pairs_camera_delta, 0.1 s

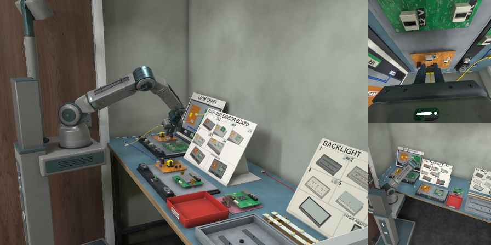R -92 65 2082, -26 64 73, -91 11 -41, 19. Base. Camera 1431, 0 -97 -23

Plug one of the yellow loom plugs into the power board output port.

position x=-1 y=-12 z=-3 rotation rx=+0.1 ry=+0.0 rz=+0.0 grip=-19 | base forward=+0 left=+0 turn_left=+0.0
